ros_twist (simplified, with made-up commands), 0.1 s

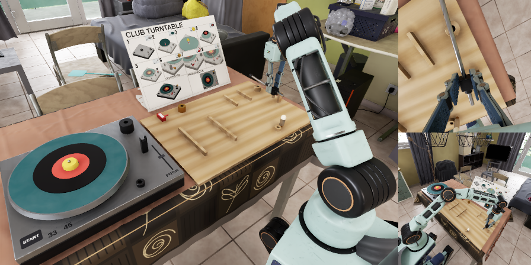R 449 -420 78, -6 2 -100, -40 -91 1, 25. Base. Camera 39 476 583, 52 -58 -63, -73 -69 2

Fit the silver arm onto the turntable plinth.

twist: {linear: {x: 0.035, y: 0.107, z: 0.134}, angular: {x: 0.03, y: -0.02, z: 0.62}}
gripper: {position: 0.001}
cmd_vel: {linear: {x: 0.000, y: 0.000}, angular: {z: 0.00}}
